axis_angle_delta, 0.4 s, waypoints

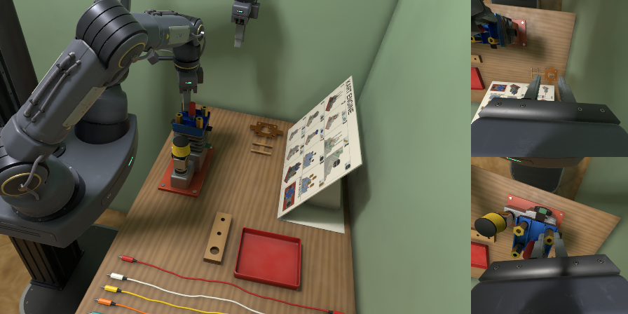R 304 198 1020, 0 0 -100, -38 93 -1, 17. L 415 380 1158, 0 0 -100, 0 100 0, 36. Base. Camera 543 -636 1623, -7 73 -68, 98 18 10

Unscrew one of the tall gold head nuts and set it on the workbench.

right position: 0.0 0.0 0.1; rotation: 0.00 0.01 1.00 52.3; gripper: 0.0
left position: 0.0 0.0 0.0; rotation: 0.34 0.89 0.30 0.1
base: 0.0 0.0 0.0
